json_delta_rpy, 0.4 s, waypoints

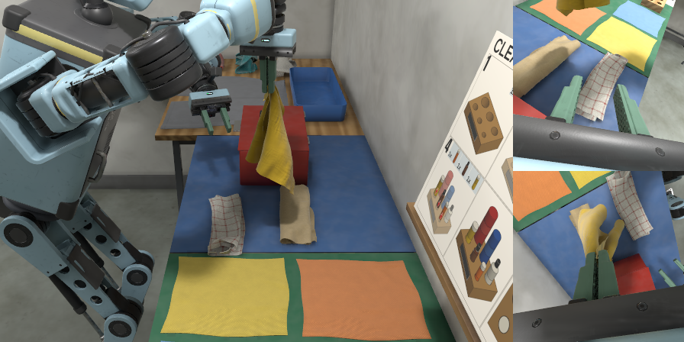R 495 -158 396, 2 0 -100, -97 22 -2, 3. L 368 57 200, 32 -82 -47, -93 -37 2, 40. Base. Camera 473 -1208 769, 0 87 -48, 100 0 0

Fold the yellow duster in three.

{"right": {"position": {"x": -26.8, "y": -10.9, "z": 5.5}, "rotation": {"roll": -1.3, "pitch": 0.7, "yaw": 3.2}, "grip": 0.00}, "left": {"position": {"x": -0.3, "y": 0.1, "z": -0.1}, "rotation": {"roll": 0.1, "pitch": -0.1, "yaw": -0.5}}, "base": {"forward": -0.2, "left": -0.1, "turn_left": 0.0}}
